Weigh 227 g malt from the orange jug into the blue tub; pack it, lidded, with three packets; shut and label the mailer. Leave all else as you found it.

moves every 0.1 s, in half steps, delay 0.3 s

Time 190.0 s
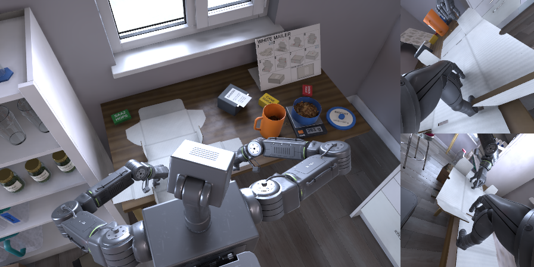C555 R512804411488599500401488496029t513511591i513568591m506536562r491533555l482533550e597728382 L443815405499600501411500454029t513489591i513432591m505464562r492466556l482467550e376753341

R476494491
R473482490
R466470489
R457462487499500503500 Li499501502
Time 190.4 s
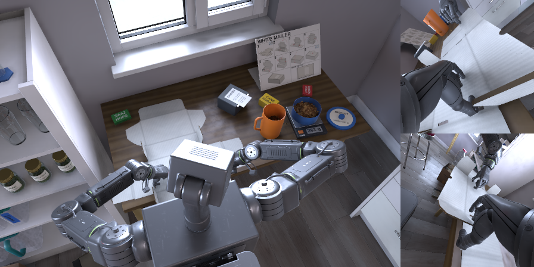C555 R509807410488599500401488496029t513511591i513568591m506536562r491533555l482533550e595730384 L443815405499600501411500454029t513489591i513432591m505464562r492466556l482467550e376753341

R450458483499500516500
R447456481499498536500
R443464478498498552500
R437476479497500556500 Li499499502
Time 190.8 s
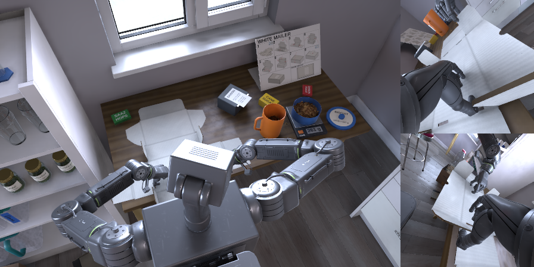C555 R502802408487599500401487496029t513511591i513568591m506536562r491533555l482533550e593730386 L443815405500600501411500454028t513489591i513433591m505464562r492466556l482467550e376753341

R435496479499502549500
R436518481500502533500t500501499
R444540484499502518500
R454558486e466560507
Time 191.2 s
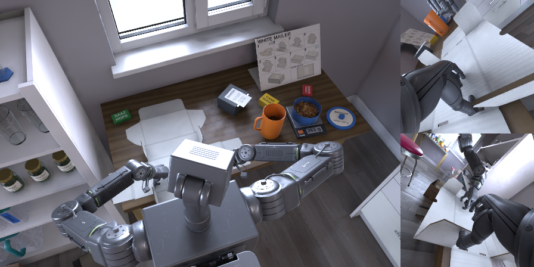C555 R492796404460592498408460496029t513511591i513568591m506536562r491533555l482533550e593733385 L443815405500600501411500454028t513489591i513433591m505464562r492466556l482467550e376753341

R471566489e470554501 Lt500500499
R486566493501500502500e476550491 Li499498502
R497552497
R499532498t501499500 Lt500501500
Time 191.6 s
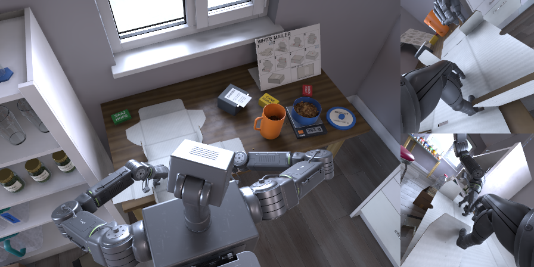C555 R482803401450587498413450497028t513512590i513568591m506536562r491533555l482533550e588745385 L443815405500600501411501454028t513488591i513433591m505464562r492466556l482467550e376753341

R500496500
R498458501t501498500
R507420506500500491500 L494498496i499497502
R527390512502500475500e527378543 L487472495500500500500
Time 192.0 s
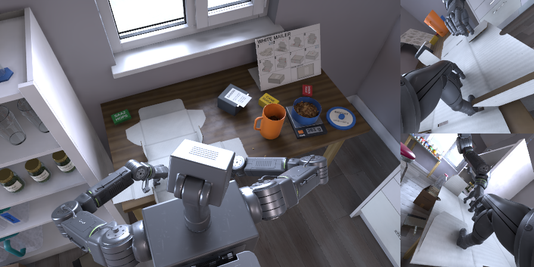C555 R481810401450586498414450496027t513512590i513568591m506536562r491533555l482533550e585752383 L443815405500600501411501454027t513488590i513433591m505464562r492466556l482467550e376753341

R557390522502500462500 L459452493503496497500t500501500
R588412538502502453500 L414446491505492491500i500500499
R611448554501502455500t499500500 L377454487508490488500i500502498
R622482569500502462500 L355462486508488485500
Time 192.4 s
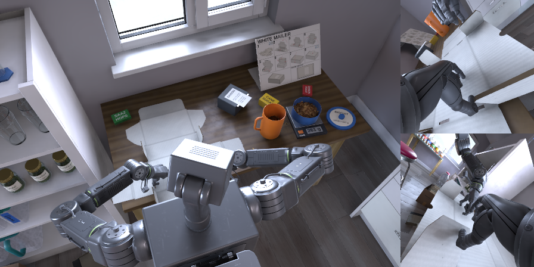C555 R484797403457590498410457496029t513511591i513568591m506536562r491533555l482533550e588741388 L442813405500600501411501454029t513489590i512431593m505464562r492466556l482467550e375752340

R626508581499502474500 L347472485508490488500
R623524589500504480500 L344490482505492491500
R615540596500510487500 L347506479
R597554605500520491500 L350518477
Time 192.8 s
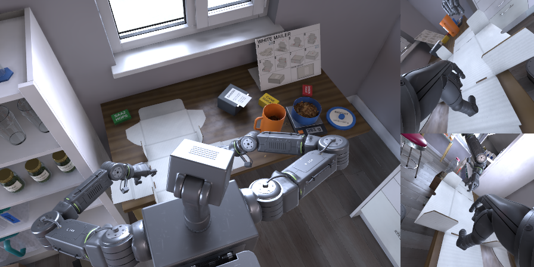C555 R503789412480598500402480496029t513511591i513568591m506536562r491533555l482533550e595725385 L422805403507600505415509449029t513489590i513432591m505464562r492466556l482467550e367746329

R582568610500530496500 L371530478e494496478
R572578612501534497500e473528532 L413544483e503508497
R560578596501530497500 L454548491e506514508
R545576563501520497500 L482532495
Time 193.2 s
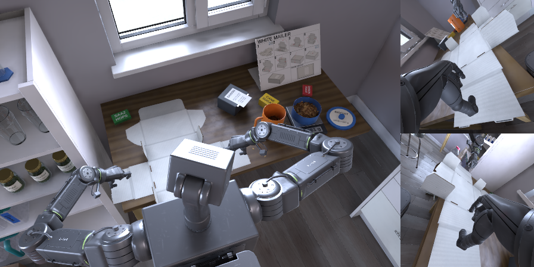C555 R521796429487599500401487504029t513511591i513568591m506536562r491533555l482533550e597725382 L395806400510599507416513447029t513489590i513432591m505464562r492466556l482467550e363742318

R528562531
R513538509
R505516502 L501500497
hold
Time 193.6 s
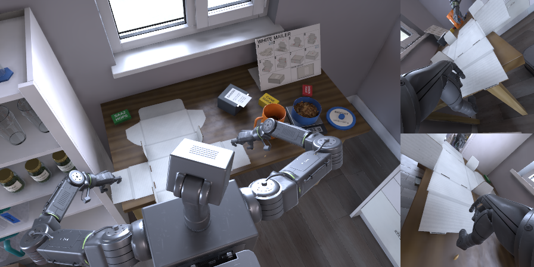C555 R530810444488599501403488519029t512511591i513568591m506536562r491533555l482533550e592730387 L387813399510599507416512447029t513489590i513432591m505464562r492466556l482467550e363743317

hold
hold
R497510497 L504510500
R493518494 L512518501
R496518495 L522518505
